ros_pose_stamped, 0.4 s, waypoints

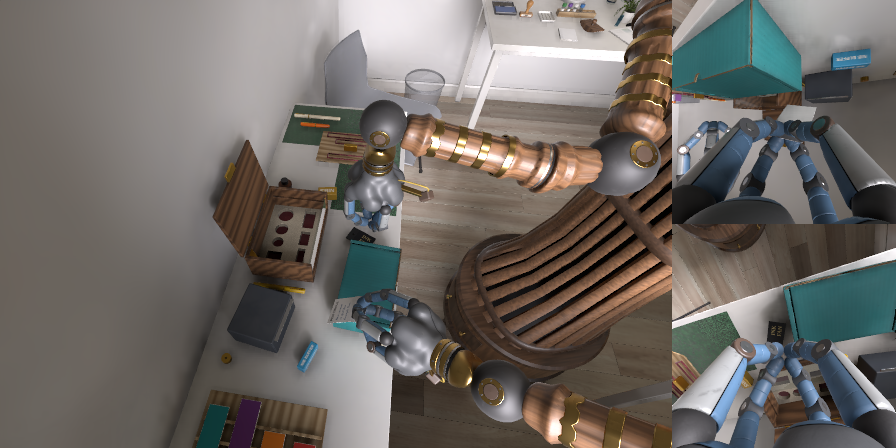R 719 -8 151, 1 -1 -100, 98 19 1, 9, tips 0 -14 178, 13 0 177, 0 14 177, -13 0 177. L 778 212 148, 56 -69 -45, 35 69 -63, 3, tips 0 11 177, 9 -1 176, -1 -12 178, -11 0 177. Base. Camera 858 463 831, -7 -57 -82, -99 15 -2
right_pose: {position: {x: 0.7190, y: -0.0078, z: 0.1507}, orientation: {x: 0.635, y: 0.773, z: 0.001, w: 0.008}}
right_gripper: {position: 0.0088}
right_thumb: {thumb_x: 0.0000, thumb_y: -0.0143, thumb_z: 0.1778}
right_index: {index_x: 0.0134, index_y: 0.0001, index_z: 0.1770}
right_middle: {middle_x: -0.0002, middle_y: 0.0141, middle_z: 0.1770}
right_ring: {ring_x: -0.0131, ring_y: 0.0001, ring_z: 0.1772}
left_pose: {position: {x: 0.7781, y: 0.2118, z: 0.1475}, orientation: {x: 0.044, y: 0.851, z: -0.389, w: 0.351}}
left_gripper: {position: 0.0029}
left_thumb: {thumb_x: 0.0000, thumb_y: 0.0108, thumb_z: 0.1768}
left_index: {index_x: 0.0094, index_y: -0.0006, index_z: 0.1764}
left_middle: {middle_x: -0.0014, middle_y: -0.0118, middle_z: 0.1777}
left_ring: {ring_x: -0.0106, ring_y: -0.0001, ring_z: 0.1772}
base: {forward: 0.0000, left: 0.0000, turn_left: 0.000}

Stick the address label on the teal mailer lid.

right_pose: {position: {x: 0.7198, y: -0.0085, z: 0.1507}, orientation: {x: 0.642, y: 0.767, z: 0.001, w: 0.008}}
right_gripper: {position: 0.0111}
right_thumb: {thumb_x: 0.0000, thumb_y: -0.0155, thumb_z: 0.1788}
right_index: {index_x: 0.0161, index_y: 0.0002, index_z: 0.1792}
right_middle: {middle_x: -0.0002, middle_y: 0.0155, middle_z: 0.1788}
right_ring: {ring_x: -0.0160, ring_y: 0.0001, ring_z: 0.1792}
left_pose: {position: {x: 0.7267, y: 0.1571, z: 0.1413}, orientation: {x: 0.044, y: 0.848, z: -0.394, w: 0.352}}
left_gripper: {position: 0.0000}
left_thumb: {thumb_x: 0.0000, thumb_y: 0.0058, thumb_z: 0.1736}
left_index: {index_x: 0.0009, index_y: 0.0004, index_z: 0.1718}
left_middle: {middle_x: -0.0004, middle_y: -0.0003, middle_z: 0.1712}
left_ring: {ring_x: -0.0011, ring_y: -0.0001, ring_z: 0.1717}
base: {forward: 0.0000, left: 0.0000, turn_left: 0.001}
